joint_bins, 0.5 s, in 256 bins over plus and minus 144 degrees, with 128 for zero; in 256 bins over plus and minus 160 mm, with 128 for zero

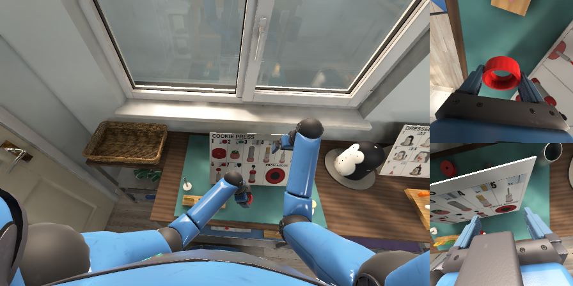R joints 8 16 108 2 -110 -7, 554 -277 276, 26 0 -97, 0 -100 0, 94. L joints -40 9 80 14 -75 -48, 398 -122 74, 2 -34 -94, 100 7 0, 70. Torso joints 816. Base. Camera 103 5 932, 58 4 -81, 7 -100 0

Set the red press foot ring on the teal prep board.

128 128 128 128 128 128 255 124 135 113 129 135 123 164 128 128 128 128
